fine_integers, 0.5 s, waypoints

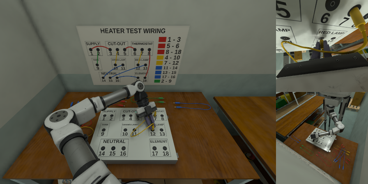R 618 -75 78, -57 -36 -74, 51 -86 3, 12. Base. Head 0 39. Camera 255 0 611, 78 0 -63, 0 -100 0
61823,-7491,7795,26506,7053,-10199,1173,0,0,0,10,6835

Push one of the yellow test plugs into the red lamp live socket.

61864,-7463,6227,26514,7063,-10189,0,-56,-35,2,11,6839
